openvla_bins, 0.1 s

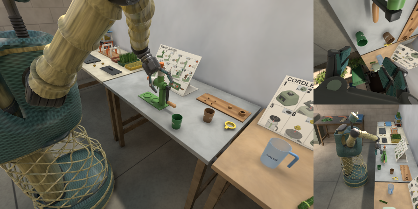R 34 -95 799, 53 85 6, 85 -52 -3, 84. Base. Camera 586, 3 -83 -56

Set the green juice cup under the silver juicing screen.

134 141 130 109 113 122 191 128 128 128
